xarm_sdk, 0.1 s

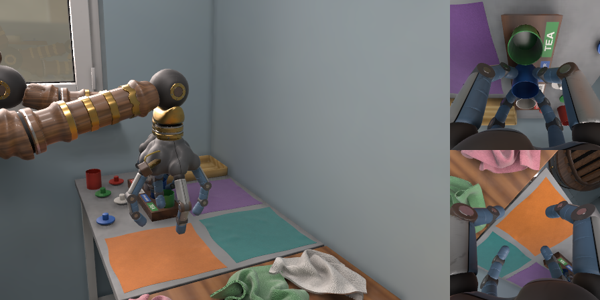R 602 -80 939, 0 0 -100, -14 99 0, 110, tips 0 -65 179, 65 0 178, 0 65 178, -64 0 179. L 641 307 855, -3 18 -98, -60 -79 -13, 47, tips 0 33 178, 33 1 178, 0 -33 178, -34 1 178. Base. Camera 447 -871 1341, 32 90 -30, 95 -33 3
right.set_servo_cartesian([602.0, -79.5, 938.8, 179.9, 0.1, -171.7])
right.set_gripper_position(477)
right.move_thumb(0.0, -64.7, 179.0)
right.move_index(64.6, 0.0, 178.4)
right.move_middle(0.0, 64.6, 178.4)
right.move_ring(-64.5, 0.0, 178.9)
left.set_servo_cartesian([641.1, 306.6, 855.2, -172.7, 7.8, -36.1])
left.set_gripper_position(205)
left.move_thumb(0.0, 33.4, 178.1)
left.move_index(32.9, 0.8, 177.9)
left.move_middle(-0.4, -33.3, 178.2)
left.move_ring(-34.1, 0.8, 177.9)
base.move(0.0, 0.0, 0.0)

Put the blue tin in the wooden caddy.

right.set_servo_cartesian([602.0, -79.6, 938.8, 179.9, 0.1, -171.7])
right.set_gripper_position(479)
right.move_thumb(0.0, -64.4, 178.6)
right.move_index(65.0, 0.0, 178.5)
right.move_middle(0.0, 65.0, 178.5)
right.move_ring(-64.3, 0.0, 178.5)
left.set_servo_cartesian([641.3, 306.6, 854.5, -172.7, 7.8, -36.1])
left.set_gripper_position(139)
left.move_thumb(0.0, 26.3, 175.0)
left.move_index(23.9, 1.4, 174.8)
left.move_middle(-0.2, -22.8, 173.8)
left.move_ring(-25.0, 0.9, 174.8)
